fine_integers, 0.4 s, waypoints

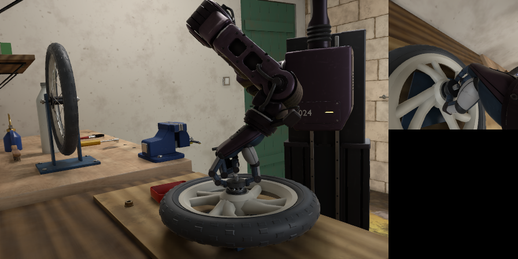R 501 -95 91, 0 1 -100, 48 -88 -1, 18, tips 14 18 90, 14 60 91, 5 38 53, -9 36 47, -19 35 43. Base. Camera 1036 119 278, -87 -48 -12, -48 88 -6
50095,-9470,9125,-30375,-7770,-64,1839,1423,1782,9040,1393,5984,9120,518,3778,5250,-896,3598,4680,-1853,3506,4257,0,0,0

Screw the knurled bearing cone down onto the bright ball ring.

50065,-9423,9122,-31342,-1799,16,385,1529,2498,8834,1521,5143,8882,516,3780,5242,-913,3615,4659,-1817,3507,4251,12,-11,-1
